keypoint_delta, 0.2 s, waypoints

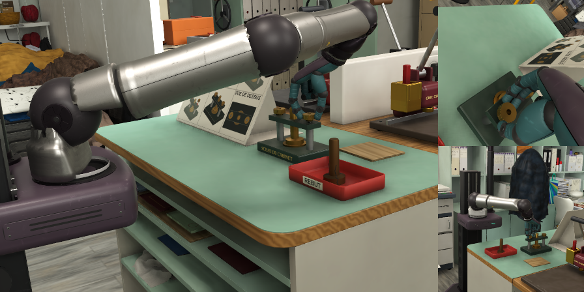R 188 272 1209, 1 100 0, -80 1 60, 25, tips 15 26 125, 24 66 125, 6 65 126, -10 40 66, -22 39 60. Camera 382, -2 27 96, 100 7 0

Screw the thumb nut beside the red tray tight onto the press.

R500500500482500502519500496t500499500i500495500m500499499r500500500l500500500
